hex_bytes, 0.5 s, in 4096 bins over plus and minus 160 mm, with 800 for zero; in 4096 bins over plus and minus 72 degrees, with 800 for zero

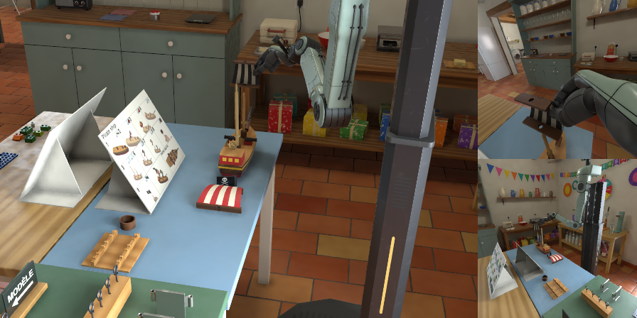R 75 641 1989, -69 71 15, 6 -15 99, 0, tips 21 48 147, 28 64 146, 10 61 144, -13 49 79. Base. Camera 963, 1 45 89, 100 -1 0

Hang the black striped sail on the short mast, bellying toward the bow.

6F77C09188068007F3FFF800800800800800800800800800800800800800800800
